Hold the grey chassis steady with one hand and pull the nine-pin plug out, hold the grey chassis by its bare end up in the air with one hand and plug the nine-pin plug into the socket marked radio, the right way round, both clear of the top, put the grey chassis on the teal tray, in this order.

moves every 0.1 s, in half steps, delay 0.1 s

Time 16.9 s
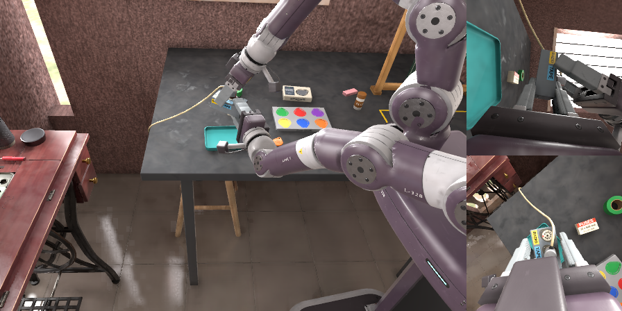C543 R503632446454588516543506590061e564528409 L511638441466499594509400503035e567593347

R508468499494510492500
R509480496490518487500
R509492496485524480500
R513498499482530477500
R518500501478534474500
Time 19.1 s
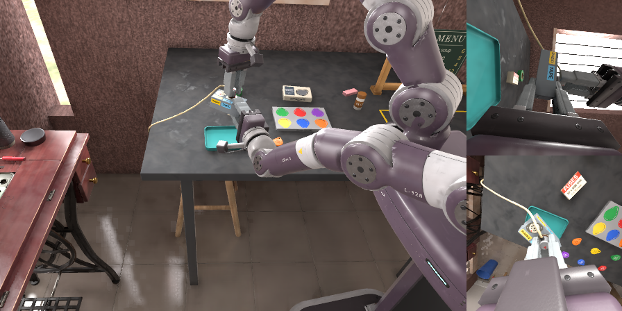C543 R509629446491600498580509559020e556527414 L511637441465499594509400503035e567593347

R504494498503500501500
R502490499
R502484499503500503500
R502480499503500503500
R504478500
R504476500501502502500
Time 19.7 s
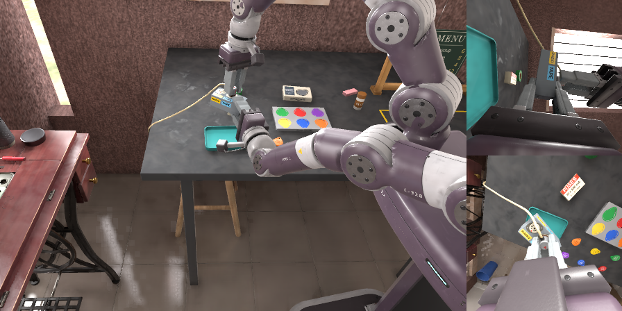C543 R509627446490599500580508559020e557526412 L511636441466497594511401501035e567593347

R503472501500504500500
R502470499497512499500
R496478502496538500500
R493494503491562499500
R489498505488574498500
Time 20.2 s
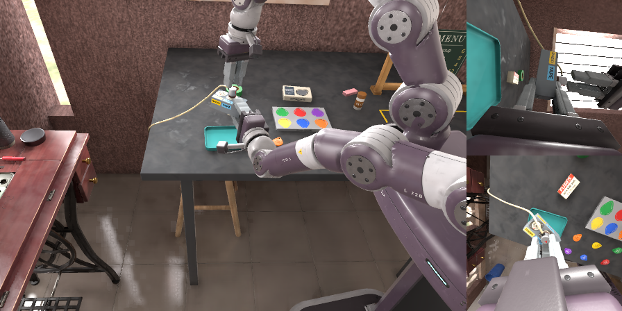C543 R509622447489599500588509547021e559524411 L511637441466499594509400503035e566593347

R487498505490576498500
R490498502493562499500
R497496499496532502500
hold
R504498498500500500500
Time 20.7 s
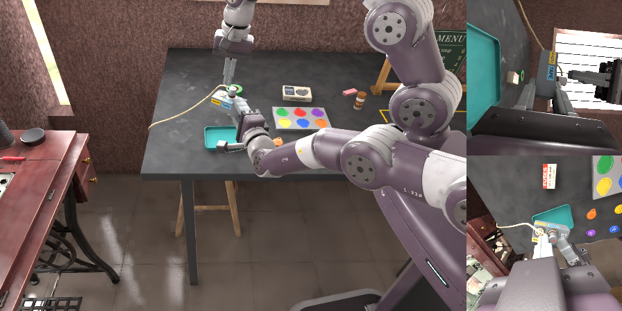C543 R506622448490599498599510491000e557526413 L511637441466499594509400503035e566593347

hold
R502498499500500500540
R504498498500494500500
R507498497503486501500
R510500493503472501500
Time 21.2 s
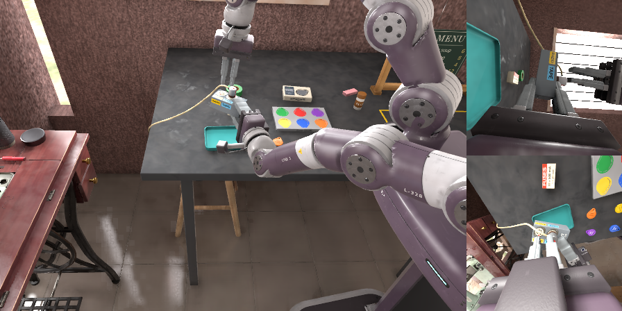C543 R506622448490600498599510493028e557527413 L511637441466499594509400503035e566593347

R512500493504454500500
R513500495507444501500
R515500494507440501500
R516508491504444500500
R512516493504450500500
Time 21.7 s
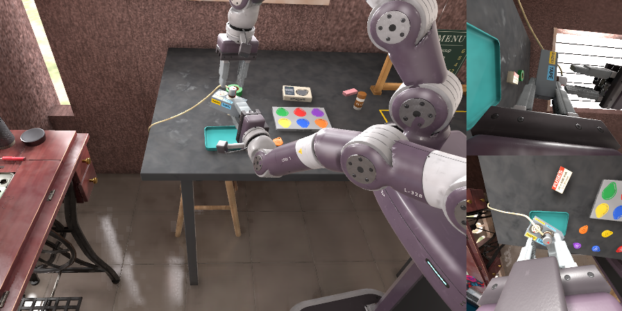C543 R509623447490600498591510541040e558525412 L511637441466499594509400503035e566593347

R507520495503466501500
R503522497502486499500
R502518499
R501510497
hold
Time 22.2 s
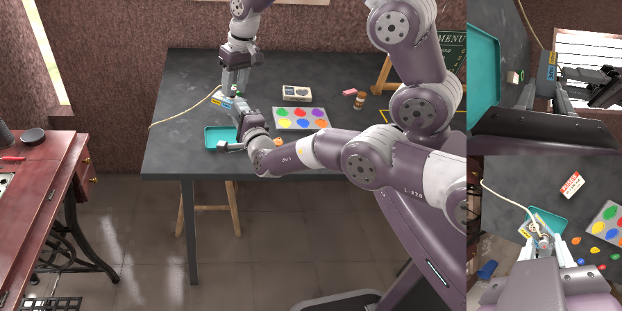C543 R510629446491600498581508559040e557527413 L511637441466499594509400503035e566593347

R504500498
R504498498
hold
R502496499500500500460
hold
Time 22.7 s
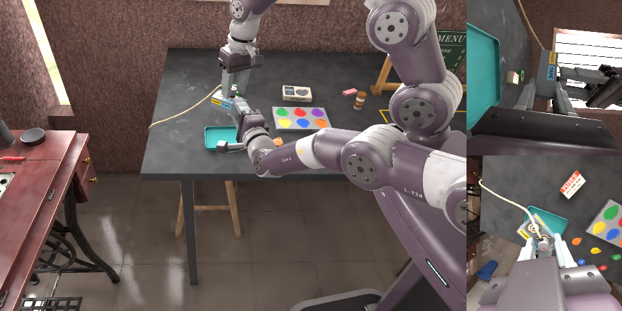C543 R510629446491600498581508558040e556527413 L511637441466499594509400503035e566593347

R501498497503500497500
hold
hold
hold
R504494500
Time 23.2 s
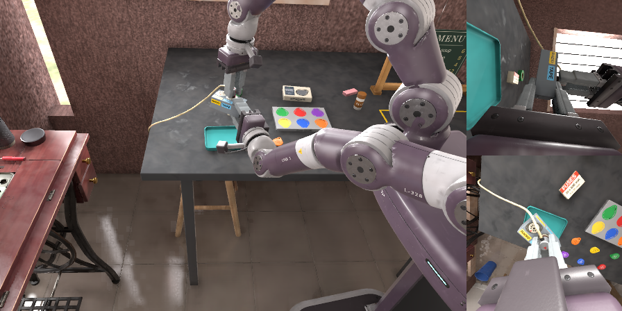C543 R509629446493600499581506558020e556528413 L511637441466500594509400503035e566593347

R504492498503500501500
R502488499
R502486499503500501500
R503482501503500503500
R504480498
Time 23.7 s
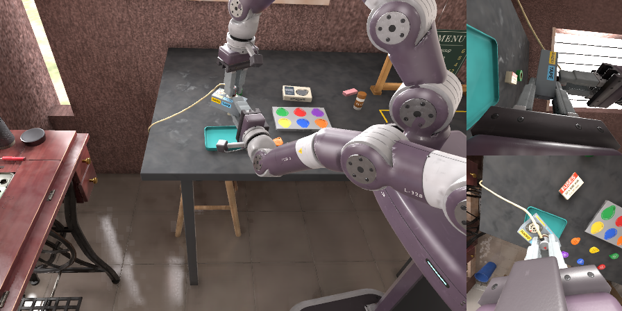C543 R509628446492600501581506558020e557526412 L511636441466498594510401501035e566593347

R504478498
R504478498502500499500
R504478498
R504488498
R504494498
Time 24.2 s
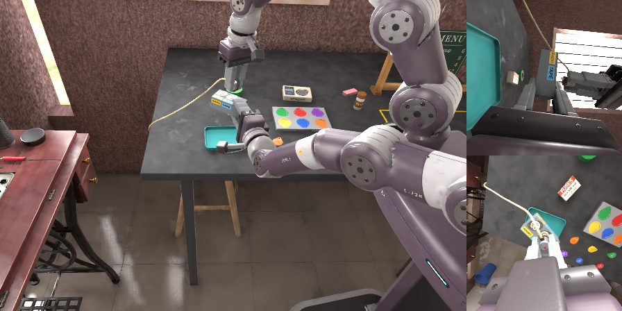C543 R510624446491600502581506559020e558525411 L511637441466499594510400503035e566593347

hold
hold
hold
R499498498498516501500
R496498502496532500500
R493496503494548501500
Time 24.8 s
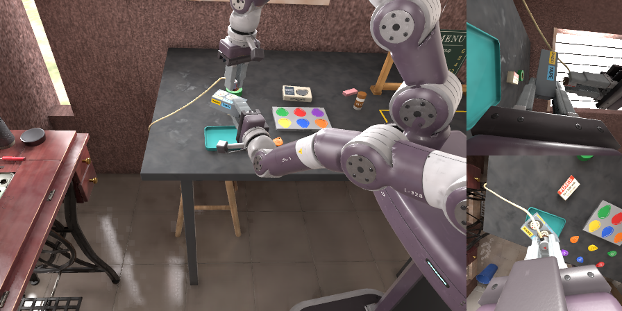C543 R509624446491600502584506554020e558525411 L511637441466499594509400503035e566593347

R491496504491562499500
R489496505491568499500
R489496505492568501500
R489496505494566501500
R489496505494568501500
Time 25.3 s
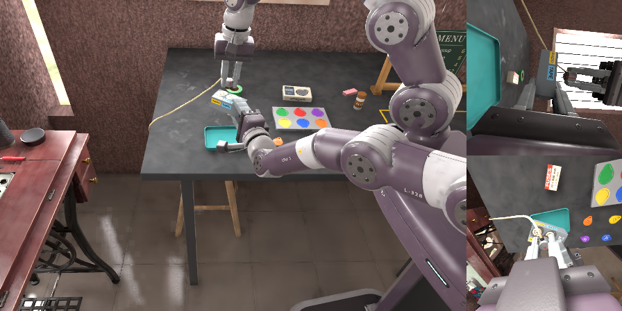C543 R506624448492600499599508493020e556528413 L511637441466499594509400503035e566593347

R489498505494568501500
R491500504494564501500
R494506502496546500500
R496512500497526499500
R499510498500512500500
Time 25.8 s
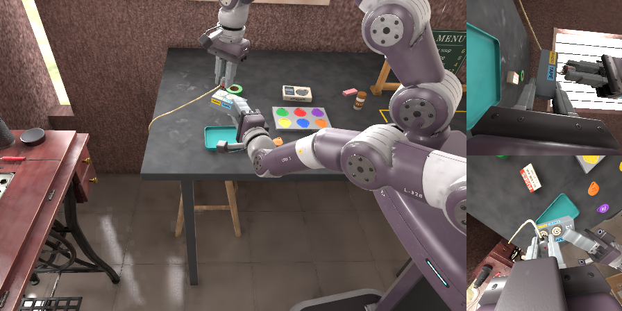C543 R503625450492600498582505443020e553530415 L511637441466499594509400503035e566593347

R501504497
R502500499
R504500498
hold
hold
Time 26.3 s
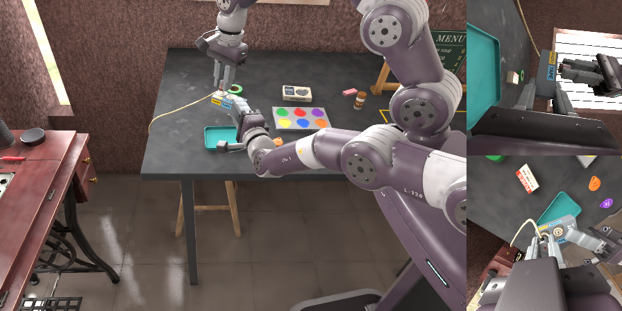C543 R502627450492600498580505440020e553531415 L511637441466499594509400503035e566593347

hold
R501500497
hold
R503502497
R503504497
R503504497
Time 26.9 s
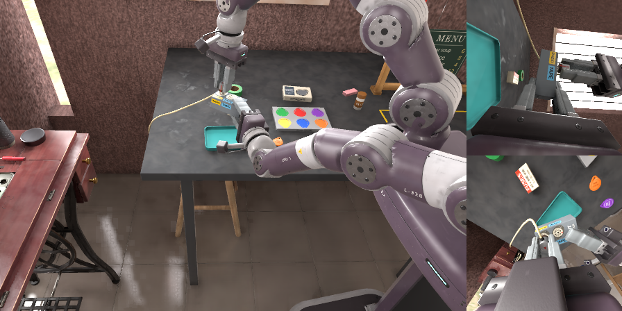C543 R502627449492600498580505440020e553531415 L511637441466499594509400503035e566593347

R503506497499500498500
R503508497
R501510497497500499500
R503512497497500497500
R503514497
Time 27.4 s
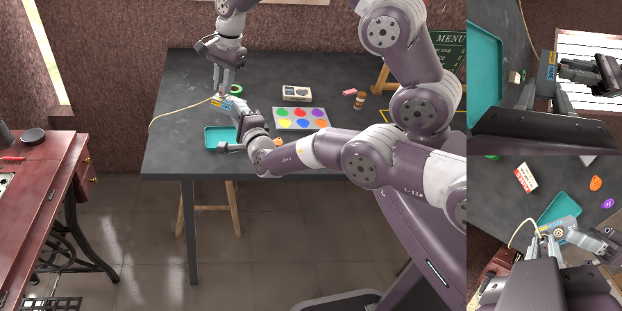C543 R502629449493600497580504440020e552532415 L511638441465501594508400504035e566593347

R503514497497500499500
R503516497497500497500
R502518495
R502520495497500499500
R504520494497500499500
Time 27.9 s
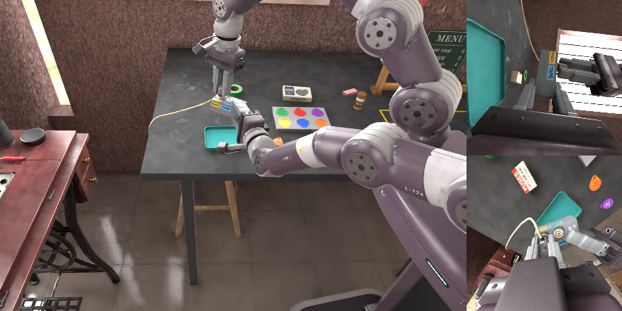C543 R502631449495600496580501441020e550534416 L511639441465504594506400506035e566592347

R505522496
R504522494497500497500
R504522494
hold
R504516494
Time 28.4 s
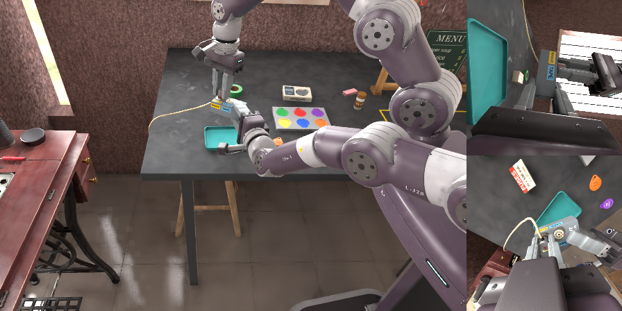C543 R502633449496600494581499441019e549536417 L511640441465505594506400507035e566592347

R505504496503500503500
R506490498507500506500
R506484498507502506500
R506482498507502506500
R504488498
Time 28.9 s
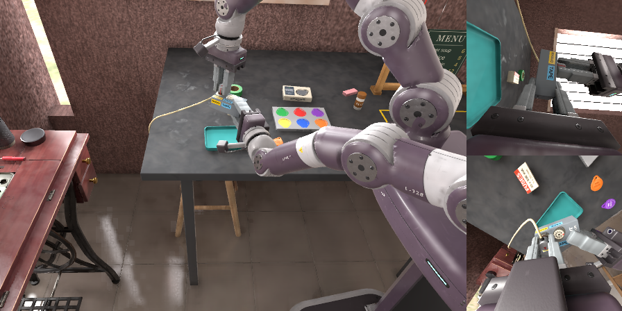C543 R502629450492600499580505440019e551533416 L511637441466500594509400503035e567592347

hold
R503498497
hold
R505498496
hold
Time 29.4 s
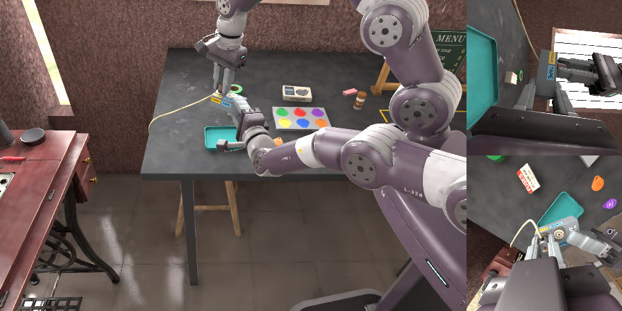C543 R502628450491600500580507440019e553531415 L511636441466498594510401502035e566593347

hold
hold
R503498497500500500540
R503498497500500500540
R504498498500500500539
hold
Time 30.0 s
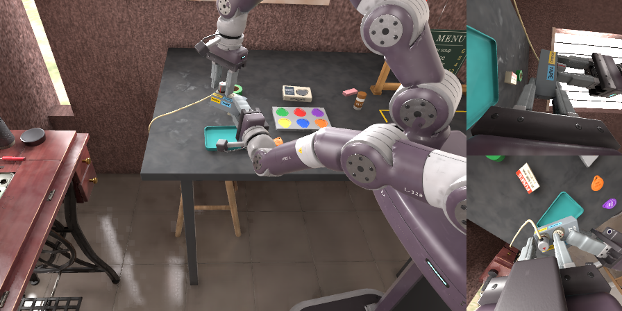C543 R502628449491600500580507440053e553531414 L511636441466498594510401502035e566593347

R502496499
R504490498
R504482498498500501500
R507478497496516500500
R511476495494536501500
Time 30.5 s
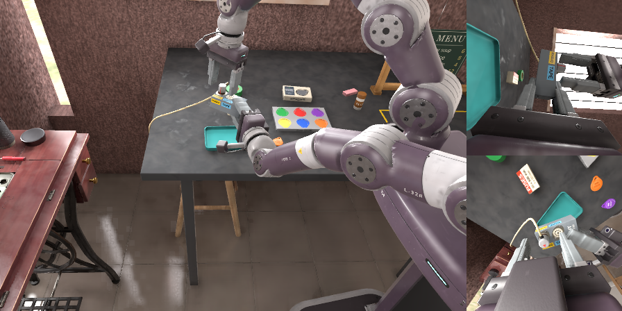C543 R502627450491600500580507440061e553530414 L511637441466499594510400503035e566593347

R514482492492556501500
R515492489491570499500
R514498487490576498500
R512498488493578499500
R513498490493578499500
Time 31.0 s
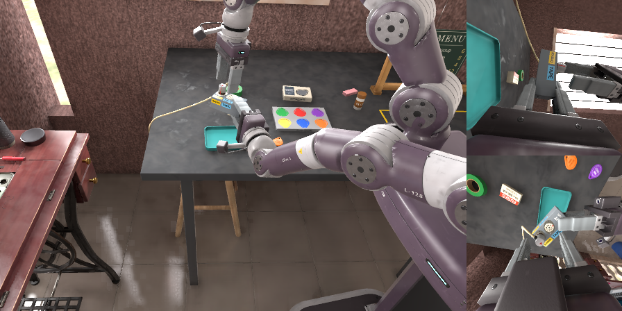C543 R505624448491600497536501407061e556528413 L511637441466499594509400503035e566593347

R515500489492576497500
R513506490492576497500
R511518489493574499500
R505530491496548500500
R502540495498518501500
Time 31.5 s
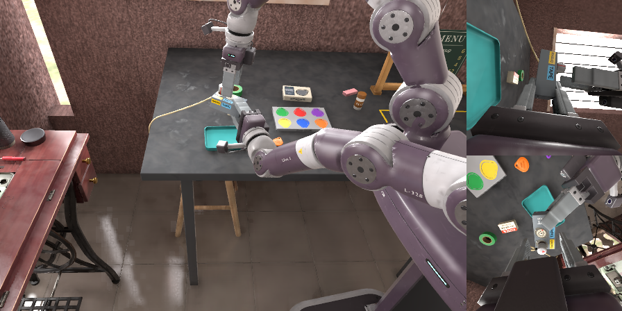C543 R508626445491600498464494407061e557527412 L511637441466499594509400503035e566593347

R498542496
R498534496500500500500
R501524497
R501512497
R502504499
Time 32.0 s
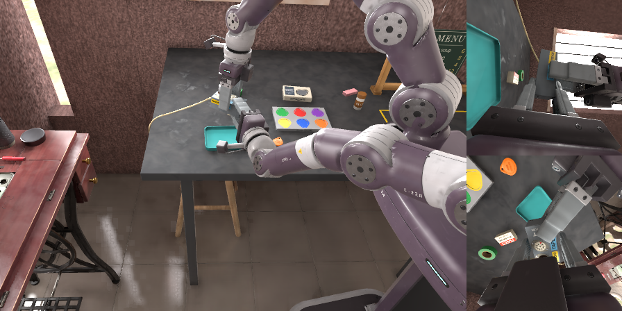C543 R507636444491600497457493410061e553531415 L511637441466499594509400503035e566593347

hold
hold
R501496497500500500460
R501496497500500500460
R502498499500500500460
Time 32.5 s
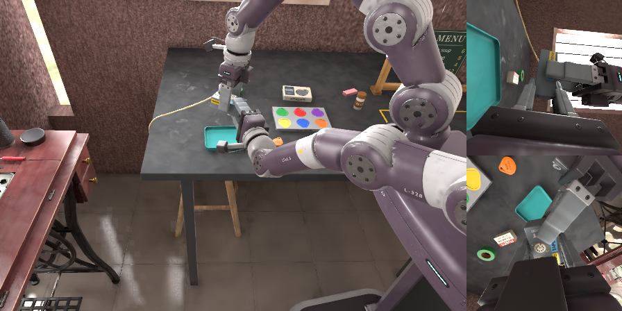C543 R507637444491600497457493410049e553532415 L511637441466499594509400503035e566593347

R504498498501500502490
R504498498503500501490
R504498498502498499490
hold
R502498499500500500500
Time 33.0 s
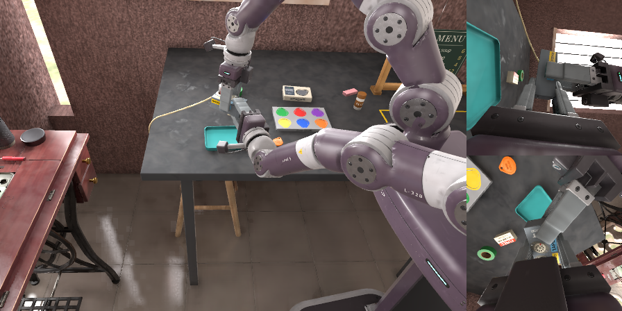C543 R507637444491600498457494410049e553532415 L511637441465499594509400502035e567593347

hold
hold
L503496497500500500516
hold
hold
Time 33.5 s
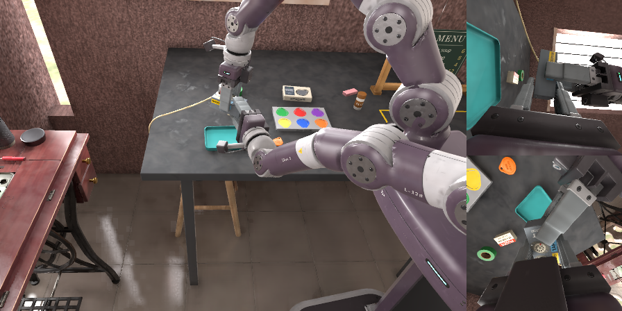C543 R507637444491600497457494410049e553532415 L511637441466499594509400503050e566593347

L504500498
L506500493
L508498483
L514498466
L522498449
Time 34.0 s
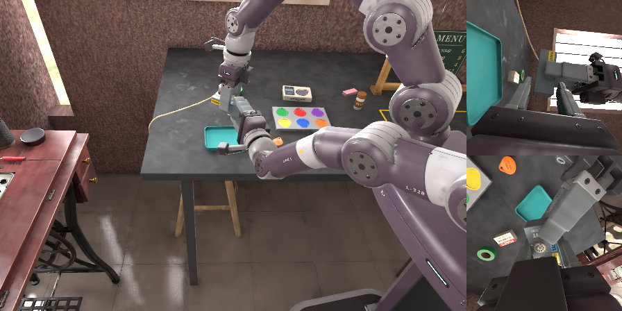C543 R507637444491600497457494410049e552532415 L512637439465499594509400503051e566591346

R503498497500496500500 L525494437
R504500494502490499500 L527488434
R504506494503478497500 L524482440
R505510491505466496500 L519478448
R506516489504458494500 L515480463
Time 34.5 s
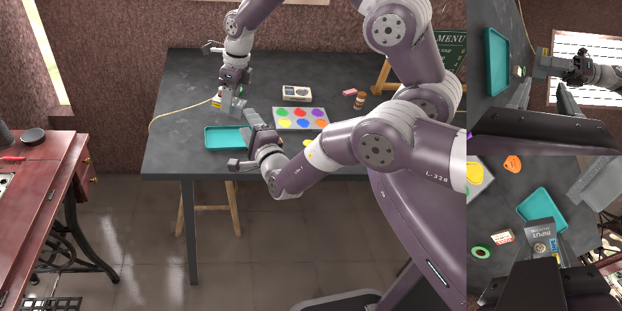C543 R508639444493600498469496405049e552533415 L518635422465500594509400503051e565578342

R507522486504454494500 L511486476
R508536488504458494500 L507492486
R507556491504464494500
R504562494503476497500
R503556497502488499500
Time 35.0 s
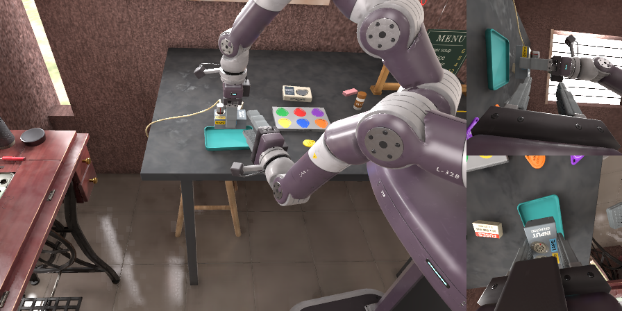C543 R509650441500600499507499400049e546538415 L520632418465500594509400503051e565573339

R503540497
R503524497
R504510498
R504502498
R502498499
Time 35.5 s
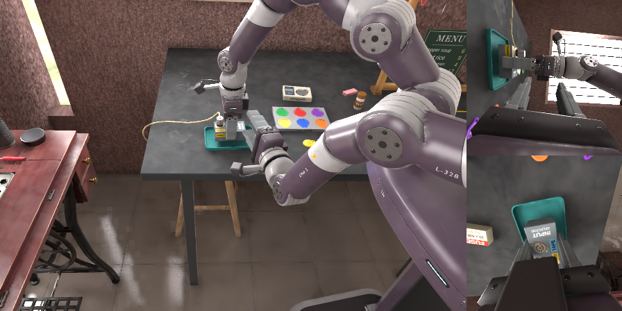C543 R509659441500600500510500400049e543545417 L520632418465500594509400503051e565573339

hold
hold
hold
hold
hold
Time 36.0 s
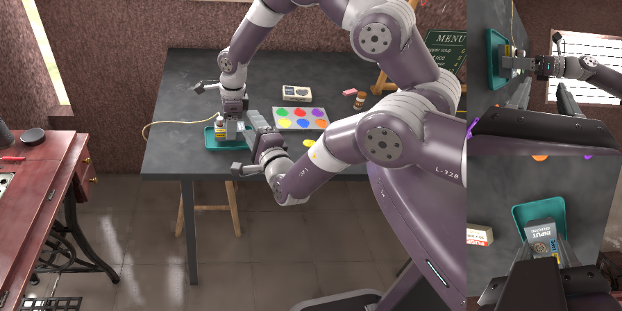C543 R509659441500600500509500400049e542545417 L520632418465500594509400503051e565573339

hold
hold
R502500499
R502504499
R504506498
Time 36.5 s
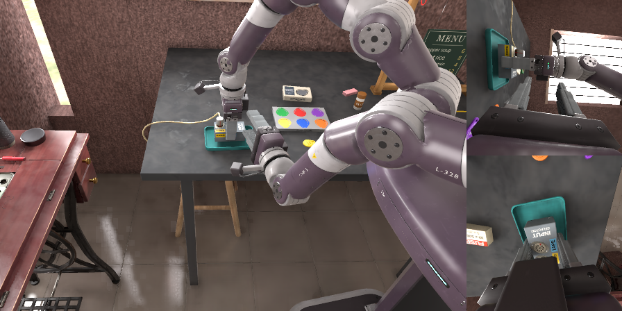C543 R509660441500600500509500400049e542545417 L520632418465500594509400503051e565573339

R503506497
R501506497
R502506499
R502506499
R502504499
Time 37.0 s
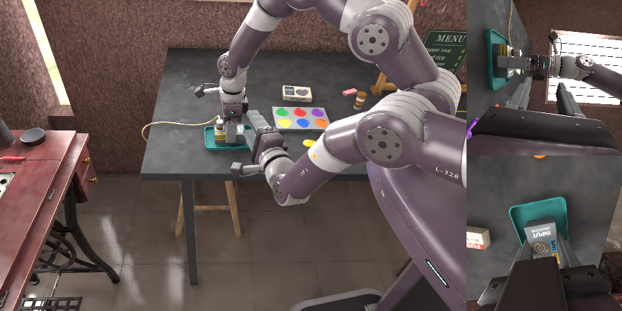C543 R509662441500600500509500400049e541547418 L520632418465500594509400503051e565573339

R504498498
hold
hold
hold
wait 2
R502498499500500500521
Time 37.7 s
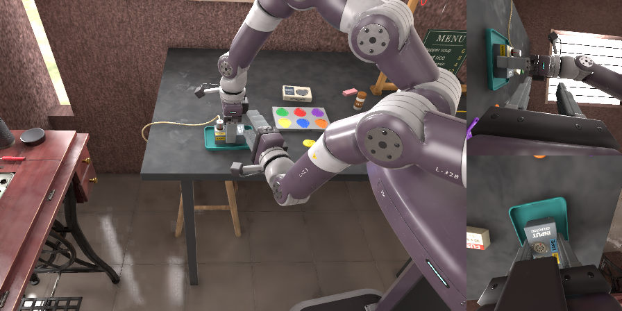C543 R509662441500600500509500400049e542547418 L520632418465500594509400503051e565573339

hold
hold
hold
R501494497
R503486497
R504476498
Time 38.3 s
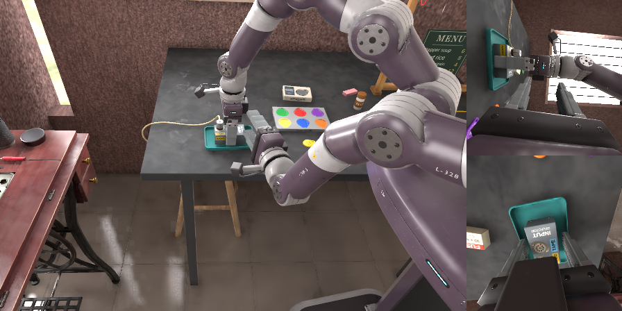C543 R509662441500600500509500400070e542547418 L520632418465500594509400503051e565573339

R502460499
R502442499
R502430499
R504426498
R502426499
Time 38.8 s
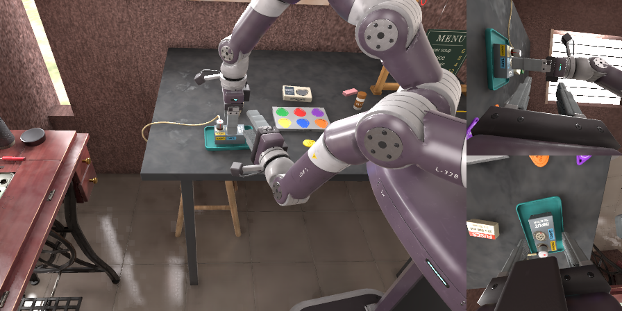C543 R509650441500600500509500400070e546539415 L520632418466499594509400503051e565573339

R502432499
R501450497
R501470497
R502486499
hold
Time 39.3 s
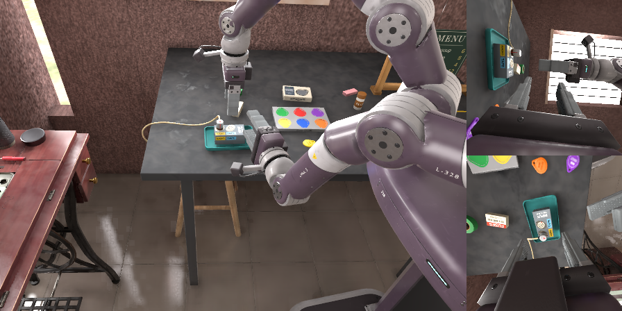C543 R509635441500600500509500400070e552531411 L520632418465499594509400503051e565573339

hold
hold
hold
hold
hold
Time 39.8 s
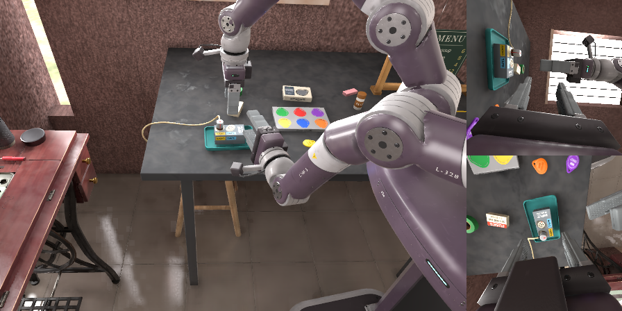C543 R509635441500600500509500400070e552531411 L520632418465500594509400503051e565573339

hold
hold
hold
hold
hold
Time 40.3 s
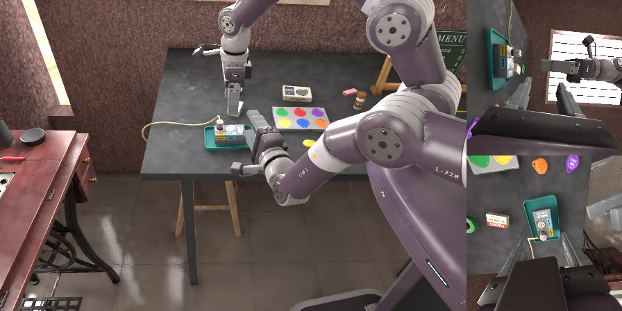C543 R509635441500600500509500400070e552531411 L520632418465500594509400503051e565573339

done
